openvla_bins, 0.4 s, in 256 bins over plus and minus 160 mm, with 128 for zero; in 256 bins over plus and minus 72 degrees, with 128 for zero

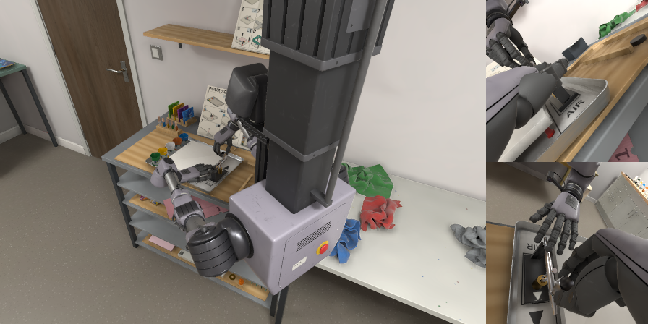R -97 -43 1516, -2 79 61, -90 25 -36, 14, tips 15 33 124, 22 62 125, 5 61 125, -12 43 56, -28 40 51. L -205 113 1478, 34 55 77, -74 66 -14, 31, tips 56 -104 74, 30 -143 97, 5 -157 97, -20 -145 98, -44 -122 85. Base. Camera 1019, 2 -79 -61

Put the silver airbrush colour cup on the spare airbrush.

128 127 127 128 128 128 1 128 128 128 128 128 128 128 128 128 128 128 128 128 128 128 128 128 128 128 128 128 44 128 128 128 128 128 128 128 131 129 128 128 128 128 128 128 128 128 128
